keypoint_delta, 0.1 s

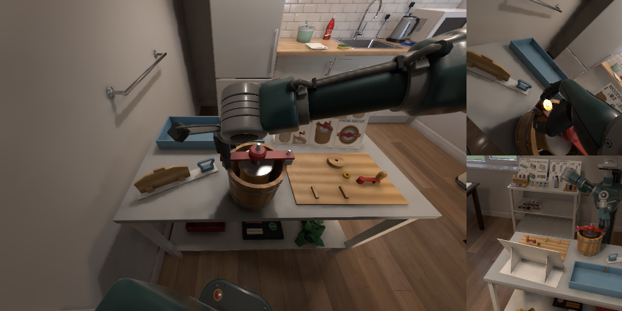R -26 324 300, 0 100 -1, -26 1 96, 50, tips 15 15 125, 24 78 125, 8 84 126, -10 40 66, -22 40 59. Base. Camera 541, 0 73 68, 100 0 0

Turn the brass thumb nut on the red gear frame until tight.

R524501511499500503502500494t500500500i500500500m499493499l500500500
